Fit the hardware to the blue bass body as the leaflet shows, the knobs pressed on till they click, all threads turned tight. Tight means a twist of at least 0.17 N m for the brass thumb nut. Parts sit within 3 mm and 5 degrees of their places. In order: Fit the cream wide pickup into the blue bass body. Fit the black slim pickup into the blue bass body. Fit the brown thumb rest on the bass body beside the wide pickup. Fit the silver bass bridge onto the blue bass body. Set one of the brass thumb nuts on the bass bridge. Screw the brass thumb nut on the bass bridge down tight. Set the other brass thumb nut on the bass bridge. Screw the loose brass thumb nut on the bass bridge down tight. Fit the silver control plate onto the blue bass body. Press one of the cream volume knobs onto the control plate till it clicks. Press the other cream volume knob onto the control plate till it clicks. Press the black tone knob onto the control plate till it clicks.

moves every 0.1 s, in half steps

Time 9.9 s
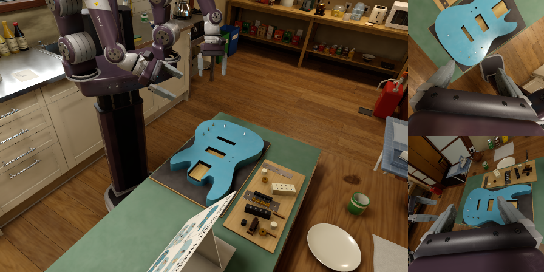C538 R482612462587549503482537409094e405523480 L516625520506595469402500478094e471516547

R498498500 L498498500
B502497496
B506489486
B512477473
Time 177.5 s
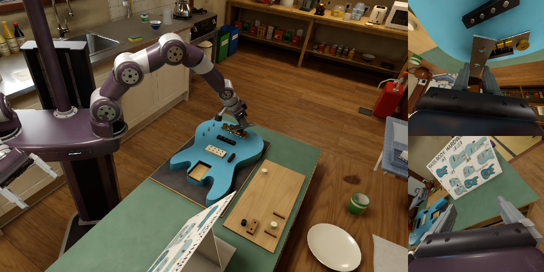C538 R396648367579549463442537427094e334561420 L556673498548585521461500592031e476580470

hold
L485496509500494500500
L470496521500486500500
L449498532500478500500
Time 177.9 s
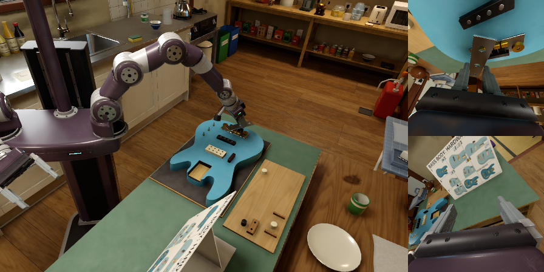C538 R396648367579549463442537427094e334561420 L554673500547585523456500590031e475580470

L433500536500470500500
L421504535500466500500
L411510530500466502500
L408514524500466502500
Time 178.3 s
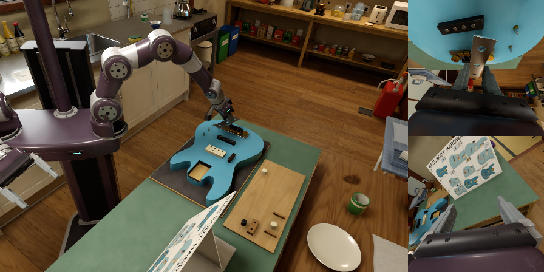C538 R396648367579549462442537427094e334561420 L540674507542585532439501579031e466578470

L410518518502464502500
L421520511502466502500
L437520506500470502500
L460518502500476502500
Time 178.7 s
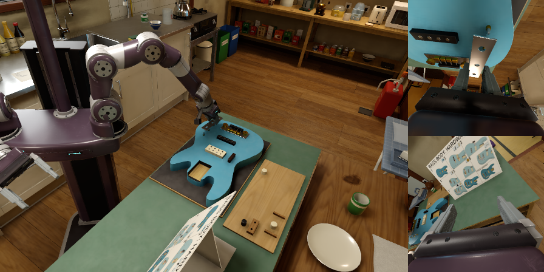C538 R396648367579549462442537427094e334561420 L521679511532585542420500560031e457580468

L478514500500482502500
L490516499500490500500
L496518500500496500500
L496510500
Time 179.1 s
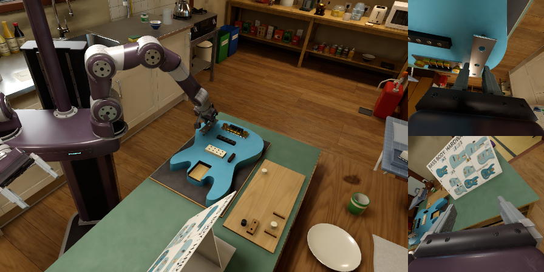C538 R396648367579549463442537427094e334561420 L519683511527585544415500553031e458584468

hold
hold
hold
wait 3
L500500500
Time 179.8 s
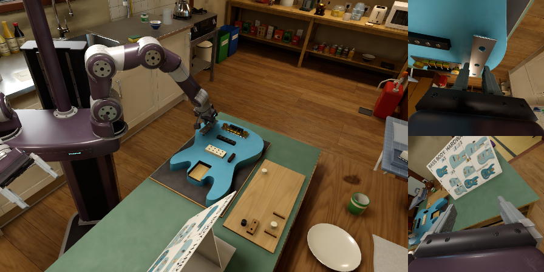C538 R396648367579549463442537427094e334561420 L518683511527585544415500553031e458584468

L500502500500500498500
L500504502
L500506500
L498508500
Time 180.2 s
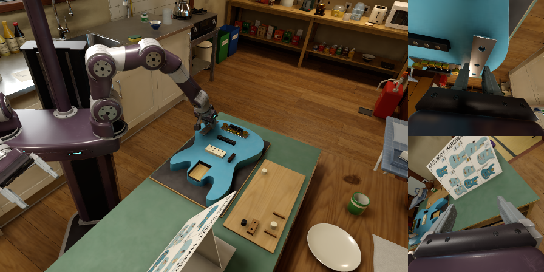C538 R396648367579549463442537427094e334561420 L519685511528585544415500553031e458585468

L498508500
L498508500
L498508498
L498508498
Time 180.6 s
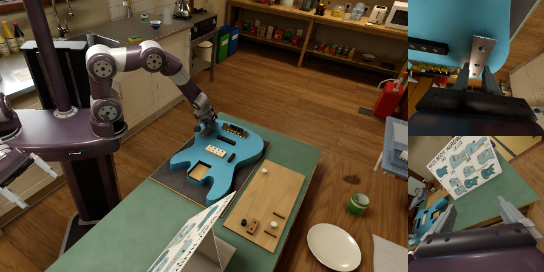C538 R396648367579549463442537427094e334561420 L519687511528585544415500553031e459587468

L498508500
L498508500
L498508500
L498494500
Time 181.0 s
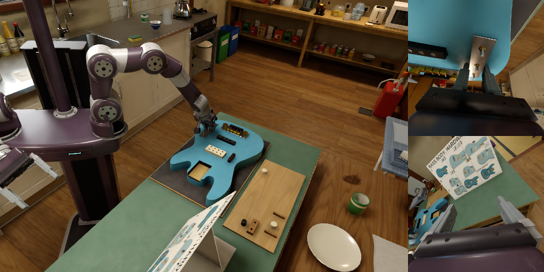C538 R396648367579549463442537427094e334561420 L519689511528585544415500553031e459589468

hold
L498494500
hold
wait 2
L498500498
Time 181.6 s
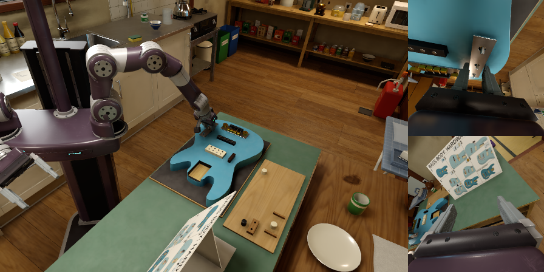C538 R396648367579549463442537427094e334561420 L519688511528585544415500553031e459588468

L498502500
L498504500
L498506500
L498504500
